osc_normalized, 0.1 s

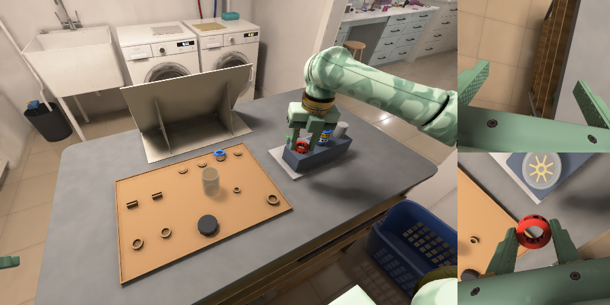R 454 -396 148, -1 1 -100, -49 -87 -1, 41. L 475 363 80, 42 0 -91, 0 -100 0, 110. Base. Head -25 44. Camera 161 -35 526, 65 -30 -70, -42 -91 0

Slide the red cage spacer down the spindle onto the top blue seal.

[0.050, -0.150, 0.071, 0.004, -0.004, 0.100, 0.40, 0.000, 0.000, 0.000, 0.000, 0.000, 0.000, -1.00, 0.000, 0.000, 0.000, 0.000, 0.000]
